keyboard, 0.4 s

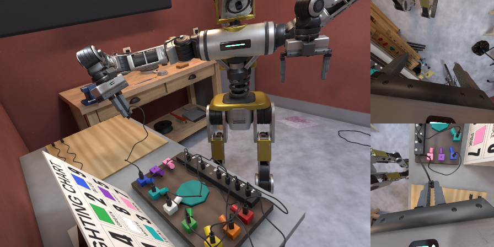R -251 293 693, 34 93 -13, -53 8 -84, 11. L 350 264 715, 0 100 0, 97 0 -23, 110. Base. Camera 524, -7 47 88, 99 15 0

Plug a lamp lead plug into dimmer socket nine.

R> d69 f44 s30 k12 q2 l14 x11
